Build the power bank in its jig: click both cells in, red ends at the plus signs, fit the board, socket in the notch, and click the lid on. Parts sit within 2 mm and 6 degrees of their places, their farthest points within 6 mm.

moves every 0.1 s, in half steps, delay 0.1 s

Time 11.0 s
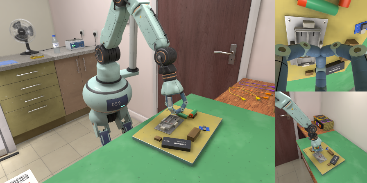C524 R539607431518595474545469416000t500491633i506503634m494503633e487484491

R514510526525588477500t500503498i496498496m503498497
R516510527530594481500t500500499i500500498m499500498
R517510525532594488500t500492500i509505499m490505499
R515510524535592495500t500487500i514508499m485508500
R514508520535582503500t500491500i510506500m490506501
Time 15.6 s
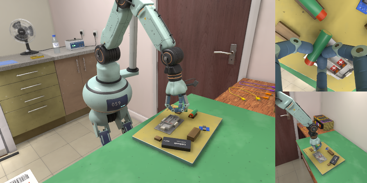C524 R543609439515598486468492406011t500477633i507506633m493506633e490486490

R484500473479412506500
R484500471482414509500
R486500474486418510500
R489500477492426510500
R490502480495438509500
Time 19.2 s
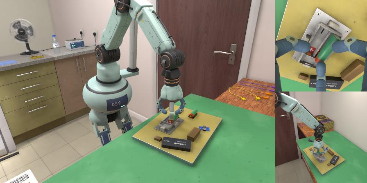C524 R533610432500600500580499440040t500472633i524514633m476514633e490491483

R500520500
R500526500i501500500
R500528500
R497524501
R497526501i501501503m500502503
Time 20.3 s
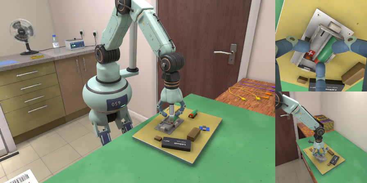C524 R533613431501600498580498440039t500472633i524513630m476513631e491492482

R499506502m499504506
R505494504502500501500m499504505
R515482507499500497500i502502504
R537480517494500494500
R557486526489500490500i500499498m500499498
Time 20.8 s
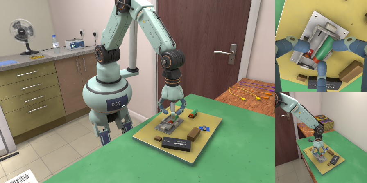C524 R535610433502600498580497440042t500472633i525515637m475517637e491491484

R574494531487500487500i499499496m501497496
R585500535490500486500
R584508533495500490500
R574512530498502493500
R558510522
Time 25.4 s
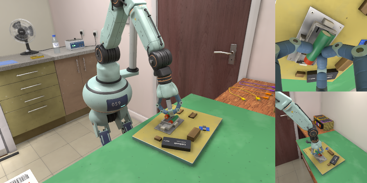C524 R534609432519597485577476441012t500476633i507506633m493506633e485485488

hold
hold
hold
R501502503
R501504503
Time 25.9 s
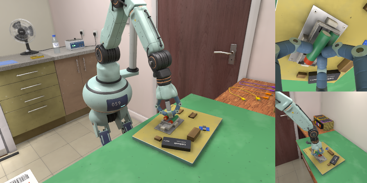C524 R533610431518597486577477441012t500476633i507506633m493506633e485485487

R501506503
R499506502499498502500
R500508500
R500508500
hold
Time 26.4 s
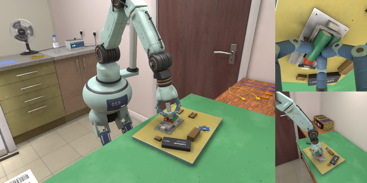C524 R533612432517597486578478442012t500476633i507506633m493506633e486486487

R500502500
R500502500
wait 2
Rt500506497i496496495m503496496
R500500500t500502498i505501498m495501499
Rt500497500i515506500m485506501
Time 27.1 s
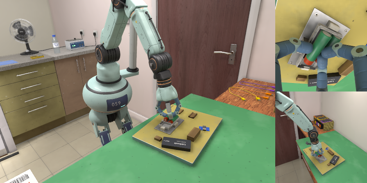C524 R533612432517597486578478442011t500476633i506506632m494506632e486486486

R500498500t500495501i518508501m482508501
R500494500t500494502i516508502m484508502
R500492500t500497500i508504501m492504501
R497488503
R491488508t500501499
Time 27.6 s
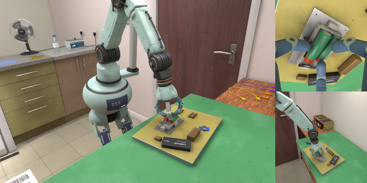C524 R533611432517597486578478442040t500471634i524514633m476514633e486486487

R483494513501500498500
R480500514
R485506512
R491514508
R497518503500498500500
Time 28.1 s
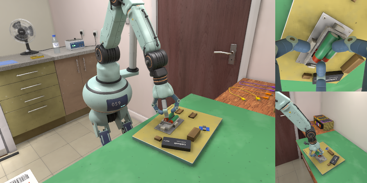C524 R529610435518597486578477442040t500472633i525514633m476514633e484484489

R499522502i499500500
R499528502
R502530501i499501502
R503528499m500501502
R502526501m500502503
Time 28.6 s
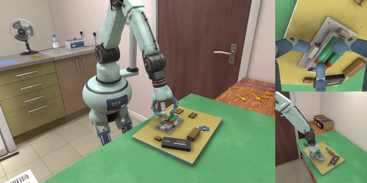C524 R529614435519597485578476443040t500472633i525513630m475513630e484485487

R500526500i499502504
Ri500501505m501502505
hold
R503526499i500501506
R503524499m501502506
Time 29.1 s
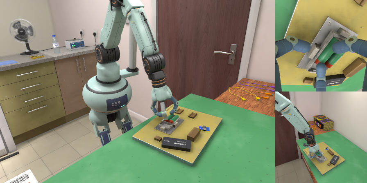C524 R528614435520597485578475443040t500472633i525514630m475514630e484485487

R503518499i499501506
R503508499i499501506
R504494499m500502505
R505482497t500505500i495498502m505498502
R510478495497492501500i493496499m507496499
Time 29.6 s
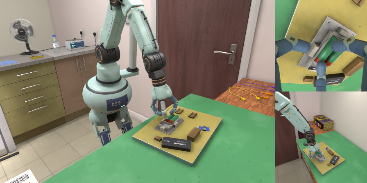C524 R529612435519597486578476442040t500472633i524514636m476515636e484484488

R513482494493480502500i493495497m508494497
R523490489488464504500t500503500
R536496482481450506500t500503500
R546500477478438509500t500503500
R553500474477426513500t500499500i499499499
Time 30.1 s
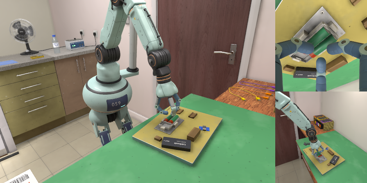C524 R534609432520596482591475466024t500478633i517510633m484509633e485484490

R558500471479416518500t500501498i496498497m504498497
R563502469483410524500t500502500i500500499m500500499
R566504467489408526500i501500500
R564508467495408528500m498501501
R560512467501414528500
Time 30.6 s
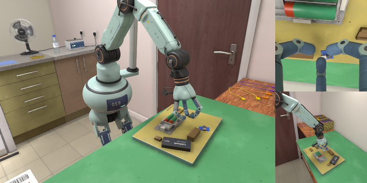C524 R550609425518597482589492545020t500481632i515509631m485509632e494492484

R555516470506422525500
R548520476510432520500
R541520480511442517500
R527514484511460512500
R516508491506476506500
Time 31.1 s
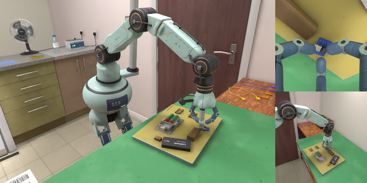C524 R564613418503600496539502592021t500481633i516509632m484509632e506512475

R508504496503488503500
hold
hold
R498504499
R499510497
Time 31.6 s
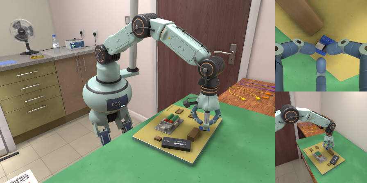C524 R566614417500600500528500596021t500481633i516509632m484509632e509517473

R499516497
R499518497
R499514497
R500510500
R500506500
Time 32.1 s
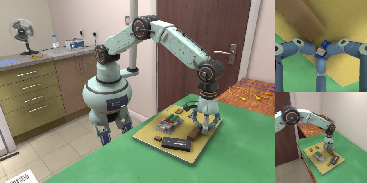C524 R565618416500600500528500596021t500481633i516509632m484509632e509519472

hold
Rt500505500i496498501m504498501
hold
Rt500505500i496498500m504498500
Rt500505500i495498500m505497500
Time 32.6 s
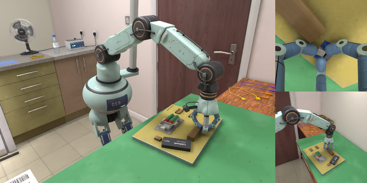C524 R565619416500600500528500596016t500485633i514508633m486508633e509520472

Rt500501499i497499498m503498498
Rt500502497i495497496m505497496
Rm505497495
Rt500502498m505498496
Ri495498497
hold
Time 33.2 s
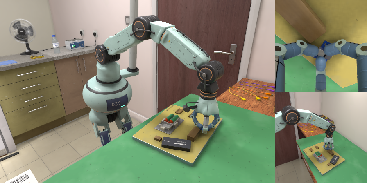C524 R565619416500600500528500596012t500486632i513506632m488506633e509520472

hold
R500492500
R497482501
R489470502501504498500
R476464502501506498500
R454466504500512500500
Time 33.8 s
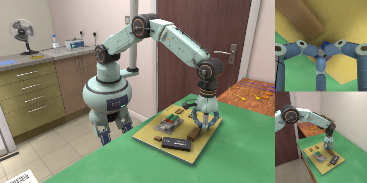C524 R564615416501600500530500596012t500486632i513506632m488506633e508517473

R435472505502516501500
R419484508502520501500
R408494509502524501500
R404498510502526501500
R406500508502524501500
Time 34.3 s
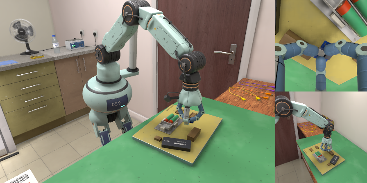C524 R546609418501600501545499590012t500486632i513506632m488506633e497503475

R419502508502522501500
R432502507504518501500
R452508505501512503500
R473514504501506503500
R489514502
